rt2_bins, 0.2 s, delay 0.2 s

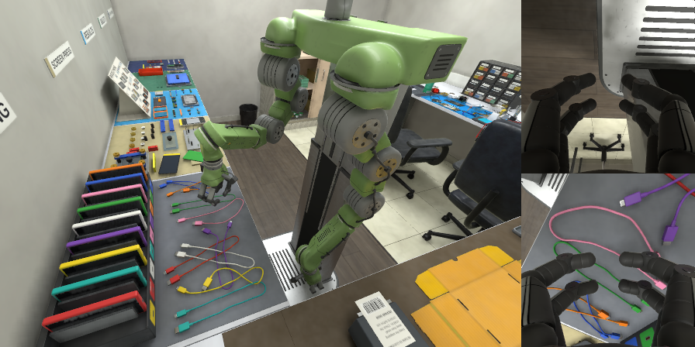R 367 -30 892, -1 0 -100, 77 64 -1, 24, tips 18 -21 131, 18 20 131, -18 20 131, -18 -20 131. L 20 198 462, -27 0 -96, 0 -100 0, 30, tips 18 23 147, 18 -23 147, -18 -23 147, -18 23 147. Base. Camera 458 576 1495, -30 -72 -63, -93 36 4

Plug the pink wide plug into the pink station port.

0 126 127 129 128 128 128 205 128 128 128 128 128 128 128 128 128 128 128 128 127 128 128 128 128 128 194 128 128 128 128 128 128 128 128 128 128 128 128 127 128 128
